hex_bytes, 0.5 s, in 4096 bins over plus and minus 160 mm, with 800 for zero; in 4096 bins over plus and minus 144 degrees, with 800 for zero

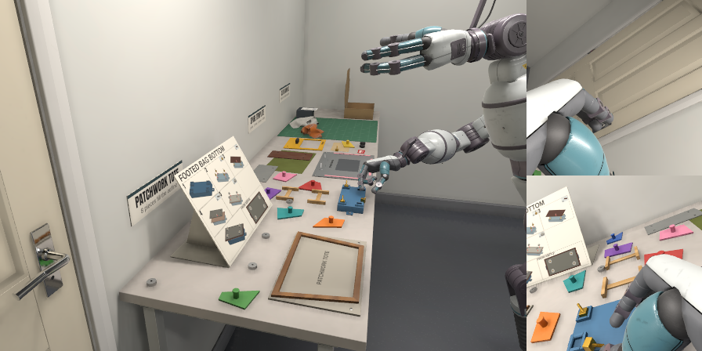R 393 572 1331, -42 59 -69, -85 0 52, 12, tips 21 35 153, 23 81 154, 9 55 93. L 240 47 828, -86 9 49, 47 -19 86, 119, tips 21 14 152, 30 -130 154, 6 -130 154. Base. Camera 636, 0 36 93, 100 1 0

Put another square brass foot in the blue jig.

8448129298068007FBE5A800800800800800800800800800800800800800800800000800800800800800800800800800800800800
